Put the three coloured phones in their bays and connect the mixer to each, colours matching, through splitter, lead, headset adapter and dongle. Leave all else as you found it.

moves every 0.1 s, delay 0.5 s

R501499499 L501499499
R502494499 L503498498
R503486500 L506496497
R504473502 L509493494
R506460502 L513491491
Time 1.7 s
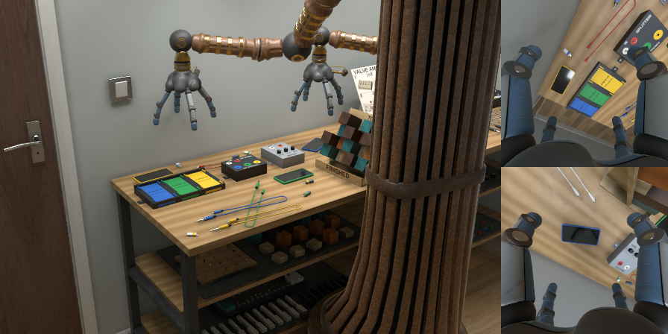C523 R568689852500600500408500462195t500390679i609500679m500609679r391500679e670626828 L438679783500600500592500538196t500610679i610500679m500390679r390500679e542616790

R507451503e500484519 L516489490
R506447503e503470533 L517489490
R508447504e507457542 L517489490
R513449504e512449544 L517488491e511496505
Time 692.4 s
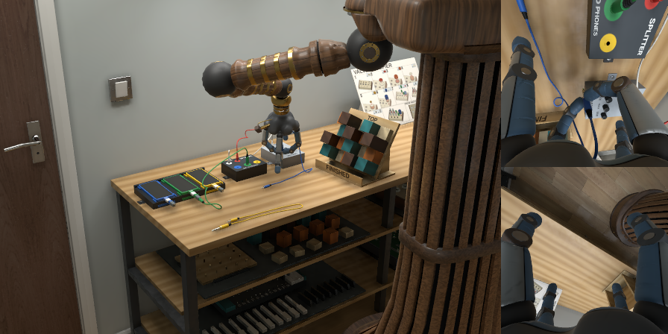C523 R721666810500600500407500462195t500390679i609500679m500609679r391500679e800606742 L528717789503599516401500517005t500512662i624500674m500488662r379500675e476620692

L462483485502500506500t500483485m499526477
L458490487503500508500t500484487m499524479r501500500e497485476
L456494487504500509500t500488490i499500500m499519485r504500501e498486476
L457497487504499509500t500492494i499500500m500514490r505500502
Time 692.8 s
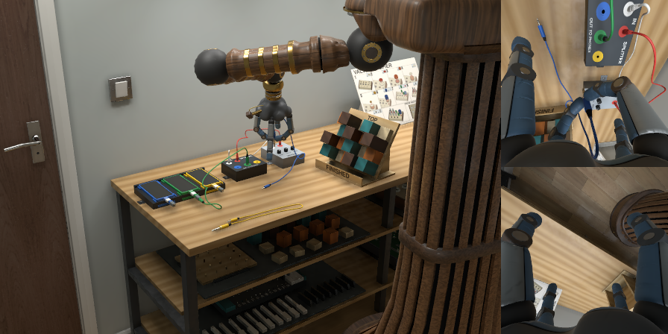C523 R721666810500600500407500462195t500390679i609500679m500609679r391500679e800606742 L519701782502599516401499517005t500512662i627500673m500488662r383500677e472608682

L460499489503499508500t500493494i501500499m500512491r502500501
L471505492503500507500t500492493i505500497m500513490r499500500
L482513494502500505500t500492494m500512491
L493520496t500490492i507500496m499515488r498500499
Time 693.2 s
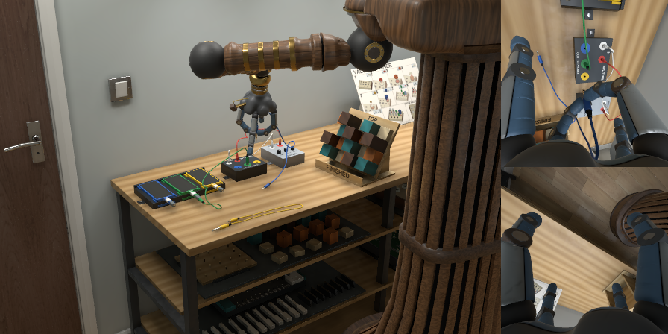C523 R721666810500600500407500462195t500390679i609500679m500609679r391500679e800606742 L501695776492598520402489517004t500511662i627500673m499488662r385500677e470600670

L500524499t500492494m499512491
L503525499
L504522499t500491493m500513490r499500500
L503519498
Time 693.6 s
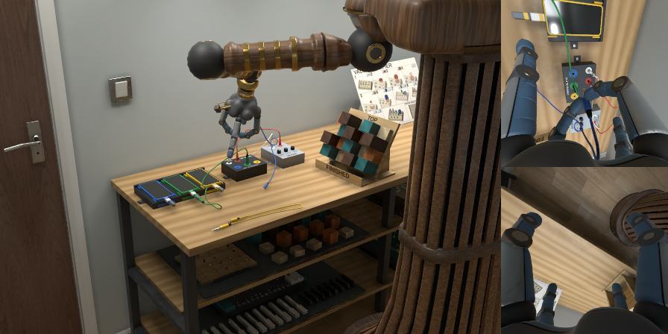C523 R721666810500600500407500462195t500390679i609500679m500609679r391500679e800606742 L486696773482595525404478516005t500512662i623500675m500488662r387500678e470598660

L503516498t500492494m501512491
L503514498
L503513499
L502511500e501505506
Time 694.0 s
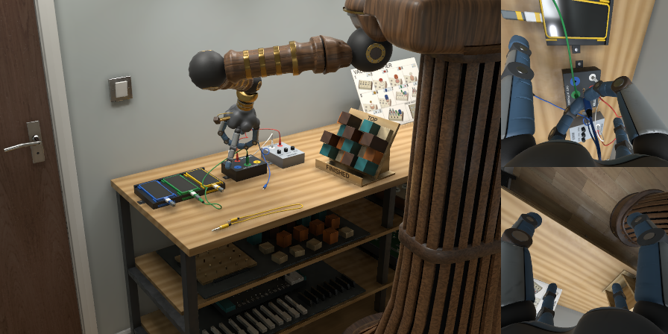C523 R721666811500600500407500462195t500390679i609500679m500609679r391500679e800606742 L485707772481595524404477515005t500512662i628500672m499488662r386500677e470605660

L501508500
L500505499
L501503498
hold
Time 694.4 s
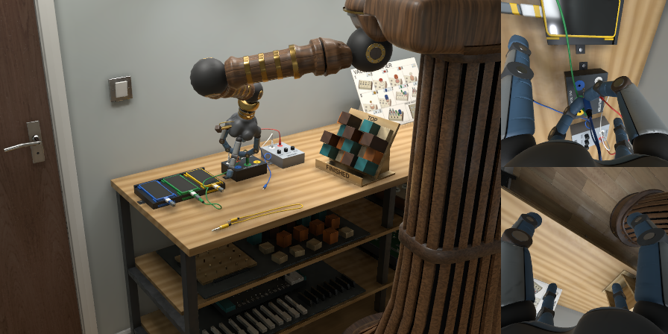C523 R721666810500600500407500462195t500390679i609500679m500609679r391500679e800606742 L486714772481595525404477515005t500512662i628500671m500488662r385500677e471610661

hold
hold
hold
hold
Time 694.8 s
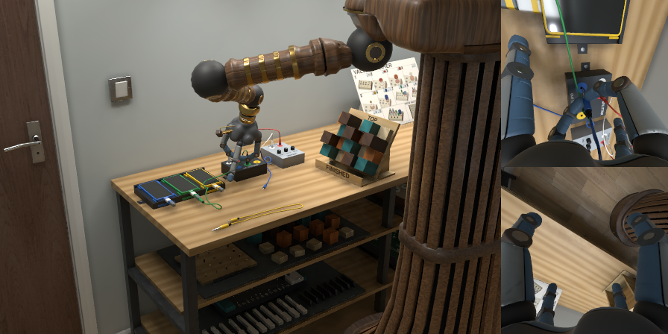C523 R721666810500600500407500462195t500390679i609500679m500609679r391500679e800606742 L487718772481595525404477515005t500512662i628500671m500488662r385500677e471612662

hold
L500501501500500501500
L500503502501500502500
L500503501
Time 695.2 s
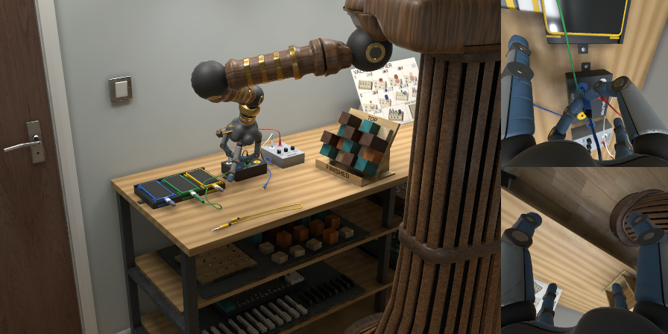C523 R721666810500600500407500462195t500390679i609500679m500609679r391500679e800606742 L487718772481595525404477515005t500512662i628500671m501488662r385500677e471612662

L500502499
L500502499
L501502499
L503502498t500490493m499515489
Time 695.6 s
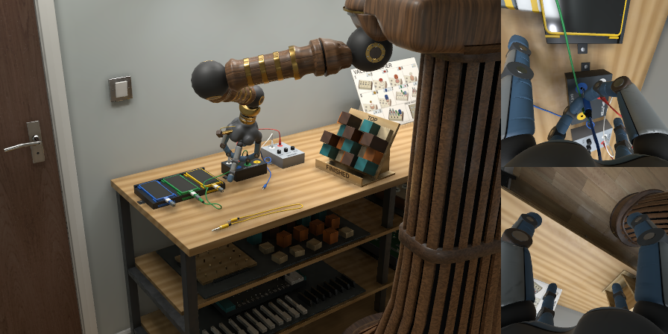C523 R721666810500600500407500462195t500390679i609500679m500609679r391500679e800606742 L487718773480595525404476515005t500512662i628500671m501488662r385500677e471612662

L504503498t500488491m499518486
L504502498t500487490m499520483
L503502498t500486489m499523481
L502501499t500484488m499525478
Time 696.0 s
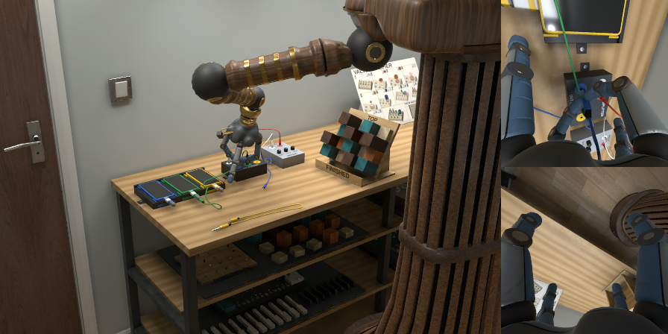C523 R721666810500600500407500462195t500390679i609500679m500609679r391500679e800605742 L487719773479594526404475515005t500512662i628500671m501488662r385500677e472614663

Lt500484487m499526476
L501501499
hold
hold
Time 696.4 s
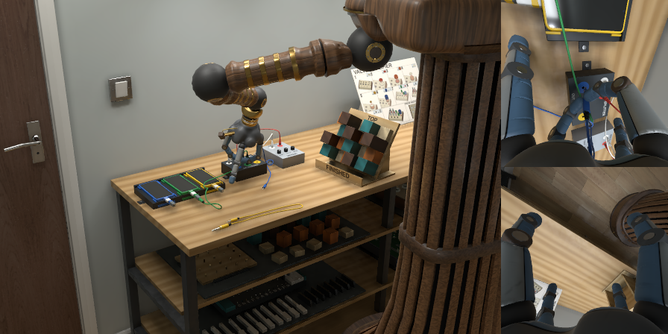C523 R721666810500600500407500462195t500390679i609500679m500609679r391500679e800606742 L488720772479594526404475515004t500511661i628500671m501488662r385500677e472614663

L499499499
L498497499499500500500
L497498499494499500500t500485489m499524479
L497500500490498500500t500489492i499500501m499519484r503500501
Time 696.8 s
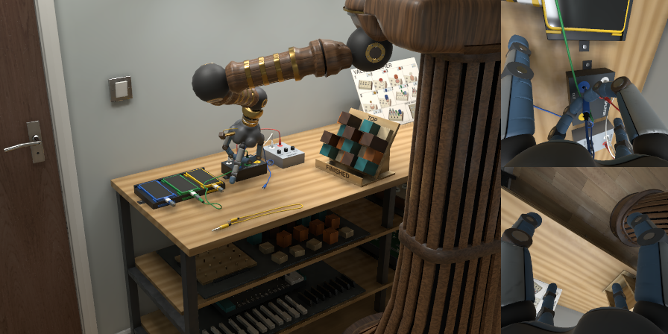C523 R721666810500600500407500462195t500390679i609500679m500609679r391500679e800606742 L489720772479594526404475515003t500511660i628500671m501488662r385500677e472615663

L499500500493498500500t500492495i498500501m499514489r504500501
Lt500491493i499500501m500517487r502500501
Lt500489491i501500499m500519484r499500500
Lt500487490m500522482r497500499
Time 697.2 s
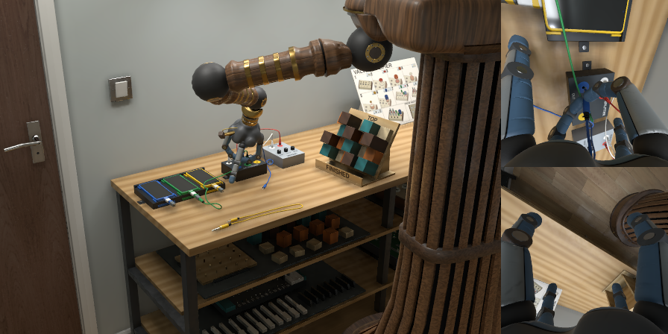C523 R721666810500600500407500462195t500390679i609500679m500609679r391500679e800606742 L488719772479595524404475515003t500511661i628500671m501488662r385500677e472614663

Lt500490493m499518487r500500499
Lt500493496i497500502m499513491r501500500
Li496500502r500500499
Lt500491494i497500502m500516488r498500500
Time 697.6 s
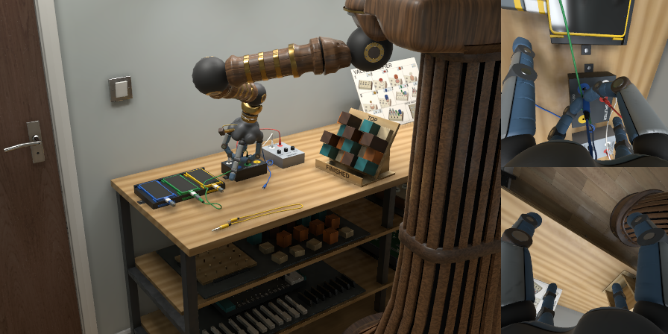C523 R721666811500600500407500462195t500390679i609500679m500609679r391500679e800605743 L487719772478596515404476515004t500511661i625500673m501487662r388500678e471612670

Lt500489492m500519485
Lt500487490i499500500m500521482r498500500
L500500499500500499500t500485487i501500499m500525478
L500500499501501496500t500483486i501500499m499527475
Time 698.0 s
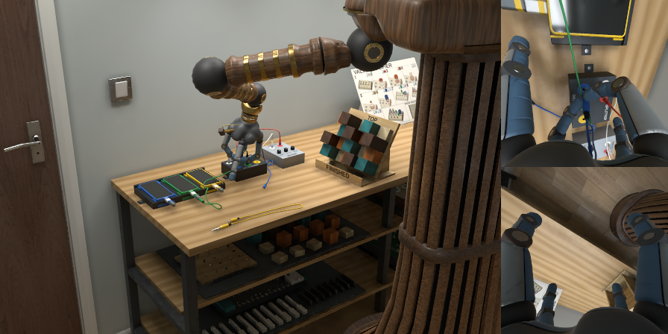C523 R721666810500600500407500462195t500390679i609500679m500609679r391500679e800605742 L487719772478596515404476515004t500511661i626500673m500487663r387500678e471612670

L499501499502501493500t500485488i497500501m499525478r501500500
L499502499501500494500t500488491i495500503m499520484r503500501
L501503499t500490492i495500503m499518485
L502503499t500488491i496500502m499521483r501500500
Lt500486490i499500500m499524480r499500499
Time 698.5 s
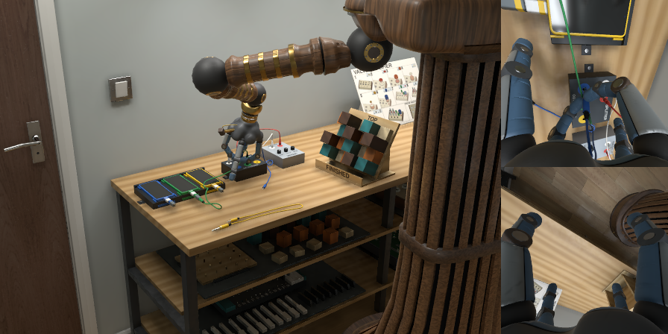C523 R721666810500600500407500462195t500390679i609500679m500609679r391500679e800606742 L487719772479597515404476515004t500511661i623500674m501487662r384500677e471612670

L501503498t500485488i501500499m499526477r498500499
Lt500484487i500500499m499527476
Li498500500
Li497500501
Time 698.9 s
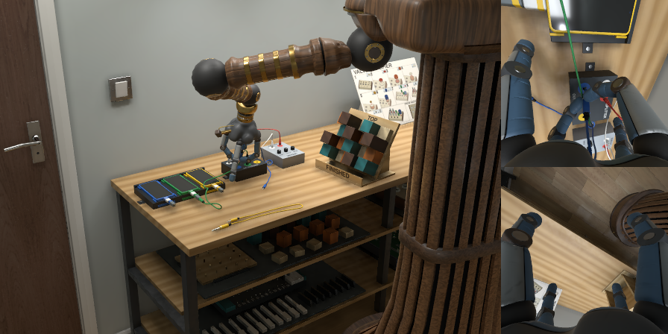C523 R721666810500600500407500462195t500390679i609500679m500609679r391500679e800605742 L488719772486598517403483515003t500510661i620500676m501487662r387500678e471612667

hold
hold
L501501499501500498500
L500500498502501497500
